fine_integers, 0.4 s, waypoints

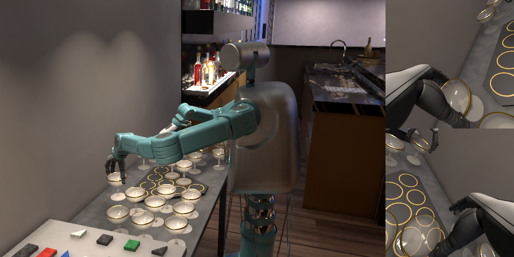R 503 -106 156, 0 -1 -100, 90 43 -1, 96, tips 15 -9 124, 21 102 125, 4 103 125. L 602 240 145, 0 1 -100, -86 51 1, 82, tips 15 3 125, 21 -94 126, 4 -94 125. Base. Camera -66 1378 783, 26 -91 -31, -96 -28 1
50296,-10565,15594,16813,26537,-99,9600,1487,-872,12408,2128,10204,12547,365,10286,12528,60157,24048,14502,-15618,27237,123,8235,1499,332,12537,2097,-9420,12604,359,-9386,12523,0,0,0

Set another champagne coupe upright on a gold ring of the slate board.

64333,-16048,15084,10763,29476,-52,9600,1491,-873,12427,2122,10227,12552,371,10269,12526,52119,9472,16168,-15631,27266,108,6739,1507,-654,12693,2049,-8669,12693,384,-9021,12516,4,1,1
